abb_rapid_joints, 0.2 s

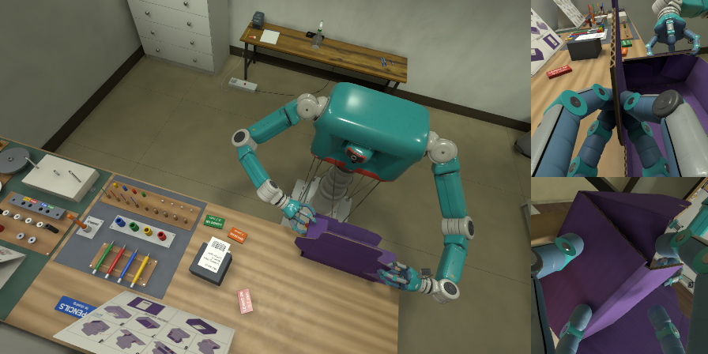R joints 35 51 -34 108 105 -50 -42, 447 -110 72, 11 90 -42, 17 40 90, 74, tips 0 -44 123, 43 0 123, 0 44 123, -44 0 123. L joints 45 42 -25 70 -41 70 -134, 553 174 146, 5 -100 -1, -80 -4 60, 0, tips 0 7 122, 8 0 122, 0 -7 123, -8 0 123. Torso joints 362. Base. Camera 920 -202 1077, -51 -12 -85, -36 93 8
T_ROB_R: MoveAbsJ [35.2,50.5,-34.0,108.4,105.1,-50.3,-42.0], vmax, fine, tool0;
T_ROB_R: g_MoveTo 74.4;
T_ROB_R: Set_thumb [0.0,-43.6,123.4];
T_ROB_R: Set_index [43.4,0.0,123.4];
T_ROB_R: Set_middle [0.0,44.2,123.1];
T_ROB_R: Set_ring [-43.5,0.0,123.1];
T_ROB_L: MoveAbsJ [44.9,42.0,-25.3,70.4,-41.2,70.4,-134.5], vmax, fine, tool0;
T_ROB_L: g_MoveTo 0.0;
T_ROB_L: Set_thumb [0.0,6.6,121.7];
T_ROB_L: Set_index [8.4,0.0,122.1];
T_ROB_L: Set_middle [0.0,-6.7,122.9];
T_ROB_L: Set_ring [-7.8,0.0,123.1];
Set_torso [361.8];
Set_base [0.0,0.0,0.0];

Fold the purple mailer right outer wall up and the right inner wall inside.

T_ROB_R: MoveAbsJ [31.4,49.9,-33.3,110.7,101.3,-45.8,-47.3], vmax, fine, tool0;
T_ROB_R: g_MoveTo 73.7;
T_ROB_R: Set_thumb [0.0,-42.6,123.4];
T_ROB_R: Set_index [43.9,0.0,123.4];
T_ROB_R: Set_middle [0.0,44.5,123.1];
T_ROB_R: Set_ring [-42.8,0.0,123.0];
T_ROB_L: MoveAbsJ [45.1,41.8,-25.4,69.8,-41.4,70.6,-134.8], vmax, fine, tool0;
T_ROB_L: Set_thumb [-1.0,-11.4,109.0];
T_ROB_L: Set_index [-15.5,-2.0,105.1];
T_ROB_L: Set_middle [-3.0,23.3,97.9];
T_ROB_L: Set_ring [23.2,-2.0,97.0];
